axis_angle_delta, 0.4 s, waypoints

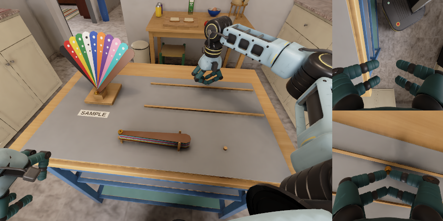R 541 -405 54, 1 0 -100, -27 -96 0, 4, tips 19 -9 109, 19 11 109, -19 6 108, -19 -7 108. L 340 203 87, 0 0 -100, -86 51 0, 28, tips 19 22 109, 19 -22 108, -19 -22 109, -19 23 109. Head -24 48. Camera 126 -33 460, 61 -27 -74, -41 -91 0

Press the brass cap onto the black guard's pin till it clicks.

right position: -3.8 12.4 2.4; rotation: 0.35 0.93 -0.14 0.3; gripper: 0.0; thumb: 0.0 0.6 -0.4; index: 0.0 -0.9 -0.6; middle: 0.0 -0.5 -0.4; ring: 0.0 0.6 -0.4
left position: 0.0 0.1 0.0; gripper: 2.8; thumb: 0.0 0.0 0.0; index: 0.0 0.0 0.0; middle: 0.0 0.0 0.0; ring: 0.0 0.0 0.0
